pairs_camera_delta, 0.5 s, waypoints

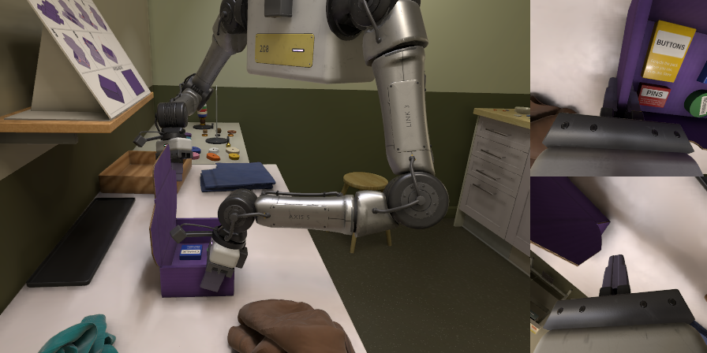R -249 2 1038, 4 100 -4, -81 6 58, 0. L -114 220 789, -37 89 27, -9 -33 94, 9. Base. Camera 507, 4 -94 -33

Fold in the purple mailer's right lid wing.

R: position x=+9 y=+9 z=-23 rotation rx=-0.2 ry=-0.1 rz=+0.5 | L: position x=+1 y=+1 z=+0 rotation rx=-0.1 ry=-0.1 rz=+0.0 grip=-2 | base forward=+0 left=+0 turn_left=+0.0
